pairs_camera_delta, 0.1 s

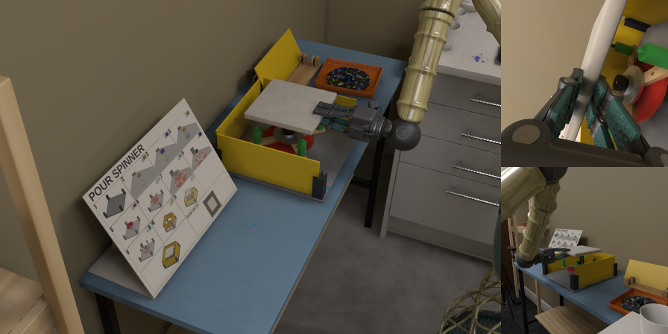R 197 -148 1756, -91 -27 33, 1 77 64, 16. Base. Camera 1173, -1 -77 -64

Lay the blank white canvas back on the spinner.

position x=-3 y=+8 z=+5 rotation rx=+0.5 ry=-0.4 rz=+0.4 grip=-16 | base forward=+0 left=+0 turn_left=+0.0
